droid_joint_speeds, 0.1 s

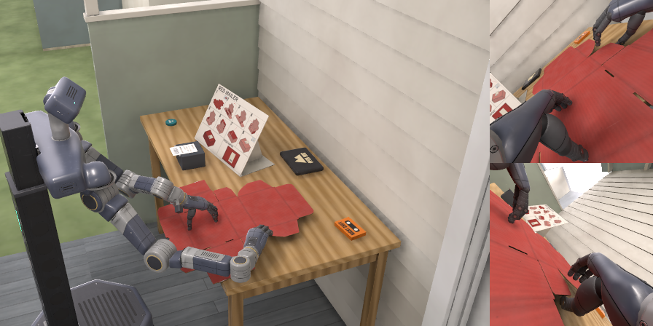R joints 57 55 -5 40 87 -92 -98, 561 -498 814, 64 35 -69, 45 56 70, 41, tips 15 19 125, 21 74 125, 4 74 125, -12 75 122, -27 77 109. L joints -46 59 -36 61 -9 -92 61, 439 -273 800, 14 -3 -99, -98 17 -14, 91, tips 14 6 124, 21 -99 126, 4 -99 125, -12 -100 121, -28 -100 105. Torso joints 409. Base. Camera -271 -1762 2085, 44 73 -52, 86 -52 0

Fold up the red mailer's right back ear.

[-0.04, 0.03, -0.05, 0.14, -0.04, -0.10, 0.03, 0.57, 0.000, 0.000, 0.000, 0.000, 0.000, 0.000, 0.000, 0.000, 0.000, 0.000, 0.000, 0.000, 0.000, 0.000, 0.000, -0.04, 0.24, 0.30, -0.40, 0.43, -0.08, -0.27, 0.07, 0.011, -0.007, 0.008, 0.000, 0.000, 0.000, 0.000, 0.000, 0.000, 0.000, 0.000, 0.000, 0.000, 0.000, 0.000, -0.001, 0.000, 0.000, 0.00]
